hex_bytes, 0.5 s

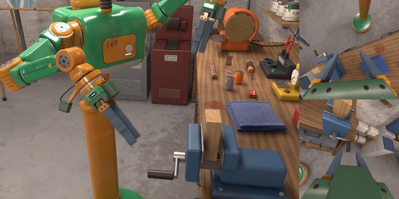R -40 380 543, 62 70 -35, -12 -36 -93, 44. L 150 266 843, -25 96 -13, 43 23 87, 70. Camera 1435, 0 46 89, 100 0 0

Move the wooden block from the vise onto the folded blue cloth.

8088007D980080080074572A6258E3A5F8ED435200
